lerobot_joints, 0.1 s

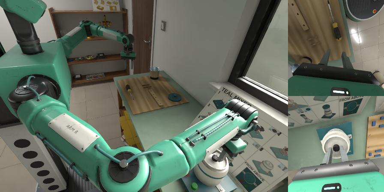R joints 89 59 -85 70 88 -94 12, 667 -528 154, 0 0 -100, -1 -100 0, 26. L joints 114 56 -113 109 102 -84 -69, 549 302 188, 0 1 -100, -88 48 1, 40. Torso joints 604. Base. Camera 275 -729 647, 30 76 -57, 94 -35 3
{"right_j1.pos": 89.1, "right_j2.pos": 58.5, "right_j3.pos": -84.9, "right_j4.pos": 70.1, "right_j5.pos": 87.9, "right_j6.pos": -93.6, "right_j7.pos": 11.9, "right_grip.pos": 24, "left_j1.pos": 114.2, "left_j2.pos": 55.7, "left_j3.pos": -112.7, "left_j4.pos": 109.0, "left_j5.pos": 101.6, "left_j6.pos": -83.9, "left_j7.pos": -68.7, "left_grip.pos": 36, "t1.pos": 603.5, "forward.pos": 0.0, "left.pos": 0.0, "turn_left.pos": 0.0}

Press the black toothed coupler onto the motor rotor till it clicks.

{"right_j1.pos": 89.1, "right_j2.pos": 58.8, "right_j3.pos": -84.7, "right_j4.pos": 70.4, "right_j5.pos": 88.0, "right_j6.pos": -93.7, "right_j7.pos": 12.0, "right_grip.pos": 31, "left_j1.pos": 114.4, "left_j2.pos": 55.9, "left_j3.pos": -112.6, "left_j4.pos": 109.4, "left_j5.pos": 101.6, "left_j6.pos": -83.9, "left_j7.pos": -68.5, "left_grip.pos": 36, "t1.pos": 604.1, "forward.pos": 0.1, "left.pos": 0.0, "turn_left.pos": 0.0}
